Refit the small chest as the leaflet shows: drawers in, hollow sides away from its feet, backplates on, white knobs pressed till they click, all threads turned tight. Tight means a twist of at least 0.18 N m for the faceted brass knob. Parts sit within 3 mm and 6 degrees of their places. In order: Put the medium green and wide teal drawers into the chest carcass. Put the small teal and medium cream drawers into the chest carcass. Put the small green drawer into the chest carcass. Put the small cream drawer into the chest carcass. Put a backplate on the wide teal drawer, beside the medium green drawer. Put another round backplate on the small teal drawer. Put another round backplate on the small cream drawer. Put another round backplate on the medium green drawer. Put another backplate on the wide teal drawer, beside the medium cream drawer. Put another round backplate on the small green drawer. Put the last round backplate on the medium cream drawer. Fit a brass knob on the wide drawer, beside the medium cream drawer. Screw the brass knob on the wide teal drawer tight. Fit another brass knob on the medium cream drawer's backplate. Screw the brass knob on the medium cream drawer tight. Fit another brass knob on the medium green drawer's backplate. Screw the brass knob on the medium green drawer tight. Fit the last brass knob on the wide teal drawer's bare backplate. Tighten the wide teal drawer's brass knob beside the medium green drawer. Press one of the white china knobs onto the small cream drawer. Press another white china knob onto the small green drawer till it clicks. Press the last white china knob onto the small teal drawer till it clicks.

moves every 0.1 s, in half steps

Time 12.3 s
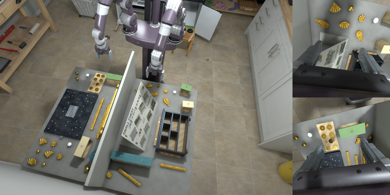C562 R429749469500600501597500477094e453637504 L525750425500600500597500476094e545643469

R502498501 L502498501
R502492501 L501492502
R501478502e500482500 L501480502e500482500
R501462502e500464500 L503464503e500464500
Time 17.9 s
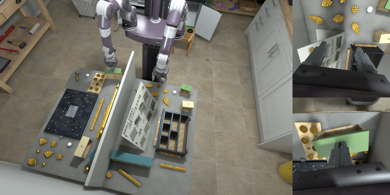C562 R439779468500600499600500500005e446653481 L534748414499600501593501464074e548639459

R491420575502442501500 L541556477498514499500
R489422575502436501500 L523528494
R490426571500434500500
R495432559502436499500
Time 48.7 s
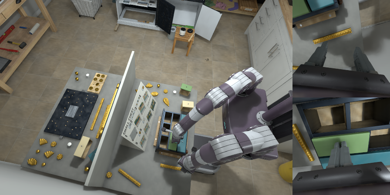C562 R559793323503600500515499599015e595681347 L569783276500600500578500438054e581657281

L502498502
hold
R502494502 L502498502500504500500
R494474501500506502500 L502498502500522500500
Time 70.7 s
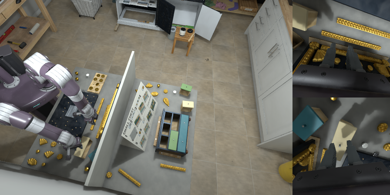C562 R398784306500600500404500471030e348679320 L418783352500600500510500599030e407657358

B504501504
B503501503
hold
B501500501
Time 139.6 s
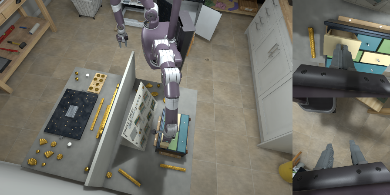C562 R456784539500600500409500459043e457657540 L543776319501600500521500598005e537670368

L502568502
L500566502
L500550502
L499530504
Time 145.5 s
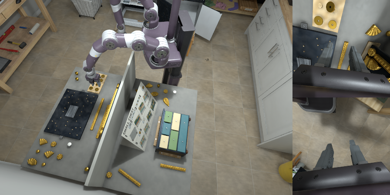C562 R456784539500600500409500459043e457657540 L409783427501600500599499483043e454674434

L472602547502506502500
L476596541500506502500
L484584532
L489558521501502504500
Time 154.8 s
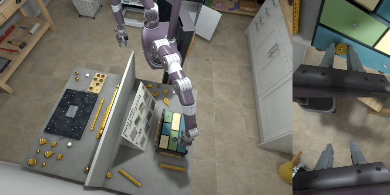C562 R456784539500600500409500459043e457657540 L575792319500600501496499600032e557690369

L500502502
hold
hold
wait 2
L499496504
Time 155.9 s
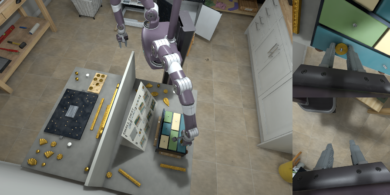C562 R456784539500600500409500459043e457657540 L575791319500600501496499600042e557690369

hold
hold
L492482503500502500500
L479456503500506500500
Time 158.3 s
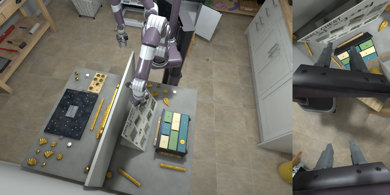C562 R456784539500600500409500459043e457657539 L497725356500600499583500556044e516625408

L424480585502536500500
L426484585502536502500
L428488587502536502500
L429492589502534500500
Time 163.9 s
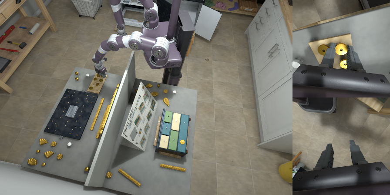C562 R456784540500600500409500459043e457657540 L410813472500600500581500441032e455702462

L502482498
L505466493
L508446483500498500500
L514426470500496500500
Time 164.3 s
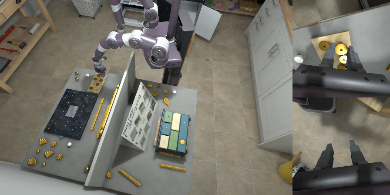C562 R456784540500600500409500459043e457657540 L410806471499600500581501442032e454695462

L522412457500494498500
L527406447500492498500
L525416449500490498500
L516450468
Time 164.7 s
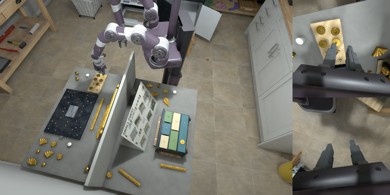C562 R456784539500600500409500459043e457657540 L415788461499600501584501446027e456675456

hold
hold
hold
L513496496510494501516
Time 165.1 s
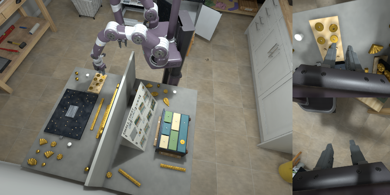C562 R456784540500600500409500459043e457657540 L415787460500600500585500447027e457673455

L523496493520488503500
L523506493526484503500
L517522496526482503500
L508532501528482502500
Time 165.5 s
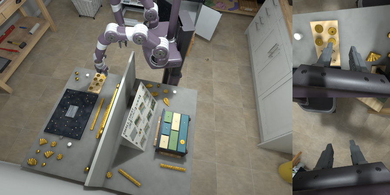C562 R456784539500600500409500459043e457657540 L419788459497599516590510457043e457672448

L499536504528482502500
L493536509530482500500
L488534511530482500500
L486532512530484500500
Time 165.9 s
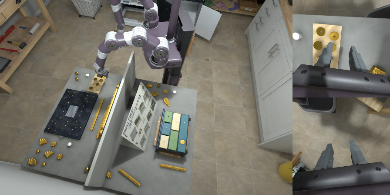C562 R456784539500600500409500459043e457657540 L418796461493593536594517472043e456682442

L484530512530484500500
L486526512531484498500
L486522512531484496500
L490520513531484496500
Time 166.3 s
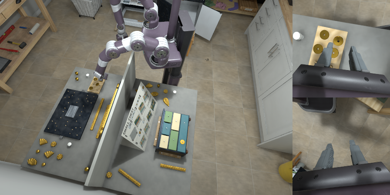C562 R456784539500600500409500459043e457657540 L414802463490584554597520487043e456695436

L492516513531484494500
L494516513527486494500
L496516516523490495500
L498510512514494498500
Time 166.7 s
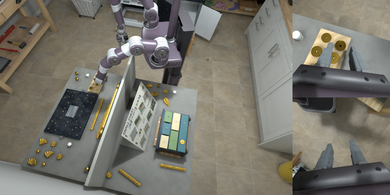C562 R456784539500600500409500459043e457657540 L412806466487572568598517500043e457706433

hold
hold
hold
hold
L502500500
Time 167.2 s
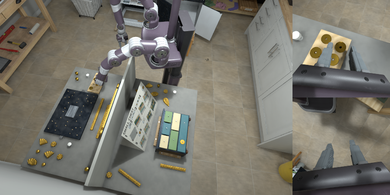C562 R456784539500600500409500459043e457657540 L412807467487571570599517501043e457708433

hold
L502498502
hold
L502498500
hold
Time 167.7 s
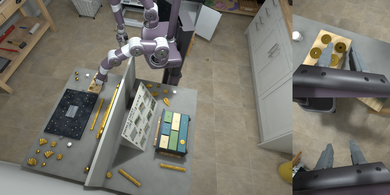C562 R456784539500600500409500459043e457657540 L412807467487571570599517501043e457708433

L502500500498500500500
L499508506490502497500
L496518512483502494500
L498522516483502494500
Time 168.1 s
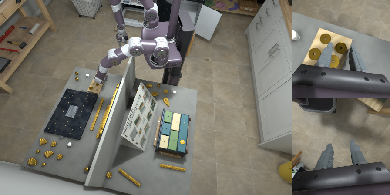C562 R456784539500600500409500459043e457657540 L411810469490576564599514499043e456708435

L498522514486502496500
L501512508492502497500
hold
hold
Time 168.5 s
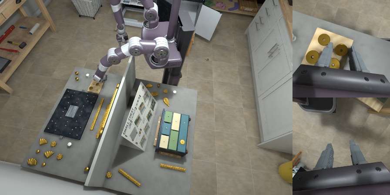C562 R456784539500600500409500459043e457657540 L411812470492579560599512497043e455709439

L502500500
hold
L502500500500500502484
hold
hold
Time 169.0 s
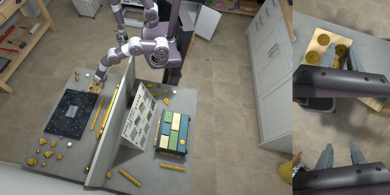C562 R456784539500600500409500459043e457657540 L411812470492579560599512497032e455709439

hold
L502498500
L505490495
L508478489
L513456482500498498500
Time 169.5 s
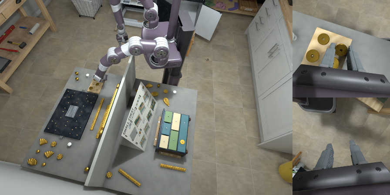C562 R456784539500600500409500459043e457657540 L412810469491579560599513498032e455707438

L519436476499496496500
L528414471497494494500
L537400469497492494500
L539394465497492492500
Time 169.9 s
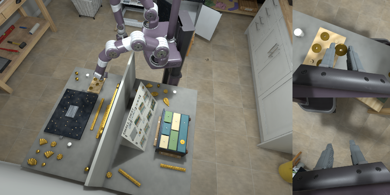C562 R456784539500600500409500459043e457657540 L416794464490581558599510502032e457688435

L541394465497492490500
L543396463497490490500
L545398464495488491500
L547398462495488489500
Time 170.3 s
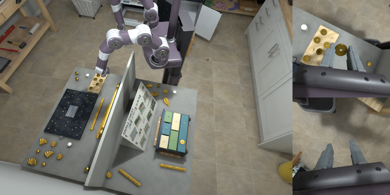C562 R456784539500600500409500459043e457657540 L425773456490583555599505510032e464665431

L549400462495486489500
L550402458495486489500
L552404457495484489500
L555406453494482487500
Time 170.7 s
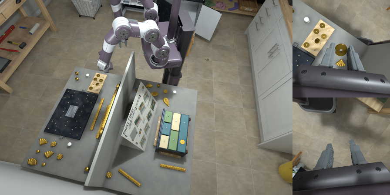C562 R456784539500600500409500459043e457657540 L435753447490585551598499521032e477645428

L559410451494482487500
L563414448494480487500
L566420446492476485500
L570428441492474485500
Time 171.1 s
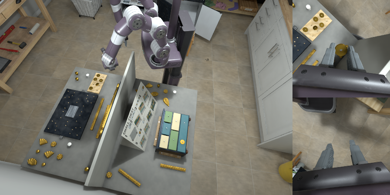C562 R456784539500600500409500459043e457657540 L448735437490589545593492537032e493630428

L575436435490472485500
L582448432490468485500
L584460429488464484500
L587474425488462484500
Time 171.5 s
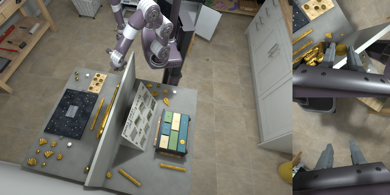C562 R456784539500600500409500459043e457657540 L464724423488592537581487558032e510621429

L589486423488462484500
L591498421488462484500e538486499
L591508421486462486500
L589518421487462488500
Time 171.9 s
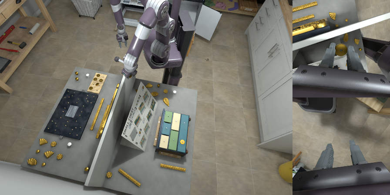C562 R456784539500600500409500459043e457657540 L482723407488596526560486578032e519618429

L587526421487462490500
L587534423487464490500
L585540425489464490500
L583544424489466492500
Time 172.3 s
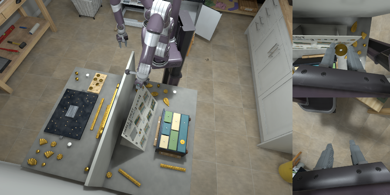C562 R456784539500600500409500459043e457657540 L500730391488598517537489592032e522620423

L581548424489468494500
L579552426491472495500
L579554426491474495500
L576558427490476497500
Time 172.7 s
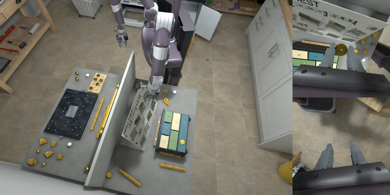C562 R456784539500600500409500459043e457657540 L516741376488599509517493598032e527626409

L574560429492478497500
L572562429494482497500
L570564429494484499500
L568566430494486499500
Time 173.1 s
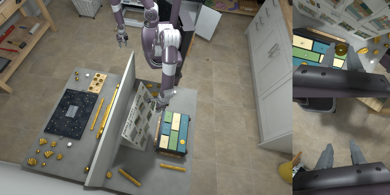C562 R456784539500600500409500459043e457657540 L530754361487599504503497600032e534637394

L566568432494488499500
L563572434494490497500
L559574437
L547568450496496499500
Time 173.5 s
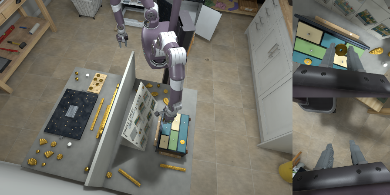C562 R456784539500600500409500459043e457657540 L543769348488599501497499600032e543652382

L535558464
L519536482
L507512495
hold
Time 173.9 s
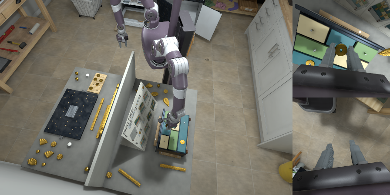C562 R456784539500600500409500459043e457657540 L548777343487599500496500600032e546661378

hold
hold
hold
L500516500
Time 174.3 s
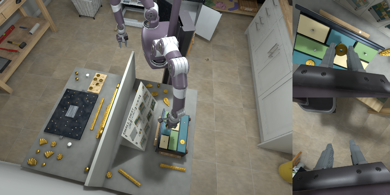C562 R456784539500600500409500459043e457657540 L548777343488599499496500600032e546661378

L498532502
L497540504502500500500
L498536502
L500528502
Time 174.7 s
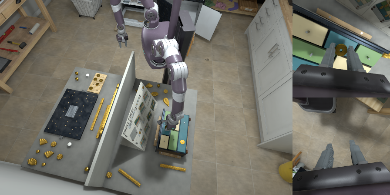C562 R456784539500600500409500459043e457657540 L547785342487599501496499600032e546667375

L500516502
L499510504
L500510502
L502514502
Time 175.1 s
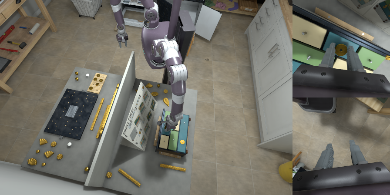C562 R456784539500600500409500459043e457657540 L547788343487599500496499600032e546670374

L502518502
hold
L500502502
hold
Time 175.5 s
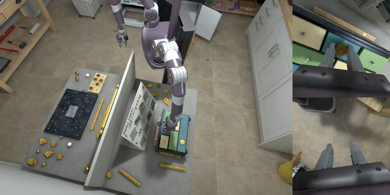C562 R456784539500600500409500459043e457657540 L547791342487599500496499600032e547672373

hold
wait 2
L500498502
hold
L499498504
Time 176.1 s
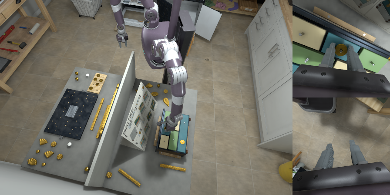C562 R456784539500600500409500459043e457657540 L547791343487599500496499600032e547672373

hold
hold
L500498502500498502512
hold
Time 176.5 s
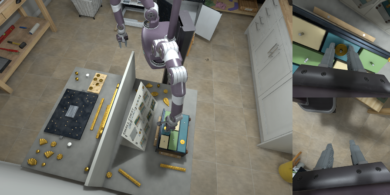C562 R456784539500600500409500459043e457657540 L547791343487599500495499600044e547672374

L502498502500500500500
hold
L500492502
L494468503
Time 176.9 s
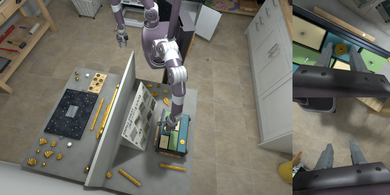C562 R456784539500600500409500459043e457657540 L547790343487599500495499600044e547672374

L485438504500502500500
L473414508
L460404513500504500500
L451400516500506500500
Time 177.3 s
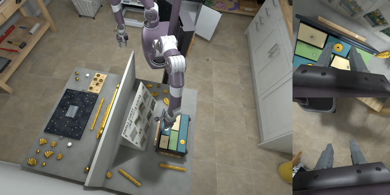C562 R456784539500600500409500459043e457657540 L541773344487599500497500600044e542658378

L447402517500510500500
L443404521500512500500
L440406524500512500500
L437412530500514500500
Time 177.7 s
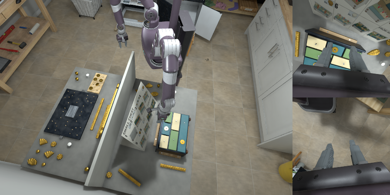C562 R456784539500600500409500459043e457657539 L529753348488599500505501600044e534642388

L433414533500518500500
L428418537498520500500
L426424541498522500500
L425430546498526500500
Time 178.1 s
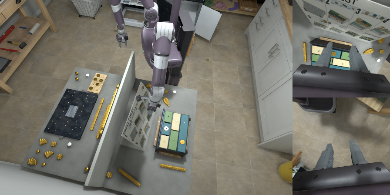C562 R456784539500600500409500459043e457657539 L514737356489599500520503598044e526630401

L423436550500530500500
L420444554500532500500
L418450558498534500500
L417458564498536500500
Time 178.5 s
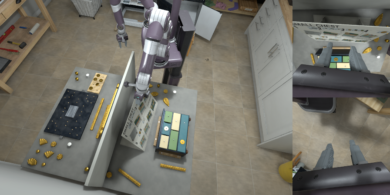C562 R456784539500600500409500459043e457657539 L497726366491600500542504591044e520623414

L416466567498538500500
L416474569498540500500
L416480569498542498500
L415488573498542498500
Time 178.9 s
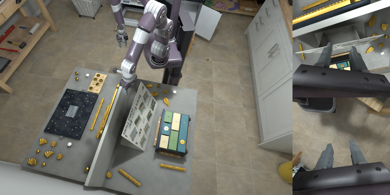C562 R456784539500600500409500459043e457657539 L479721381494600500566504575044e516620423

L415496573498542500500
L417504576500542500500
L419510576500542500500
L421518578500540500500
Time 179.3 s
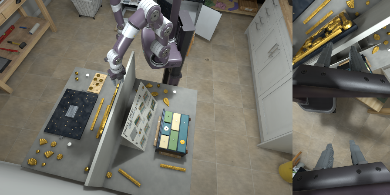C562 R456784539500600500409500459043e457657539 L461723396495600500585504552044e509621427

L423526576500538500500
L427534577500538498500
L429538575500536500500
L433546576500534500500
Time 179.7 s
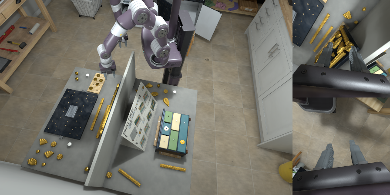C562 R456784539500600500409500459043e457657539 L446730411497600500596503528044e497625430

L436554574500532500500
L440560571500530500500
L442566569500528500500
L447572567502524500500
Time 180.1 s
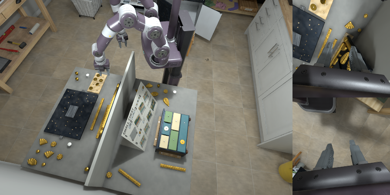C562 R456784539500600500409500459043e457657540 L433743426499600500600501508044e483634434

L451576564502522500500
L455580563502520502500
L458584561500518502500
L462586559500516502500
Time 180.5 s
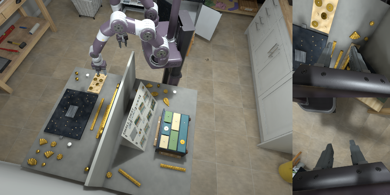C562 R456784539500600500409500459043e457657540 L423760438500600500600500494044e470647440

L462590557502514500500
L465590554502512500500
L467594552500512502500
L471594551500510502500
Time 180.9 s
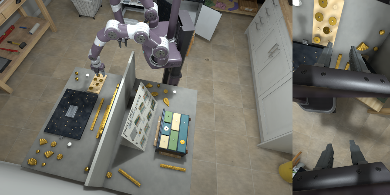C562 R456784539500600500409500459043e457657540 L416777448501600500599499486044e460665447

L473596551502510502500
Re502500500 L474598547502508502500e470598530
L478598543502506502500
L483586536502504502500
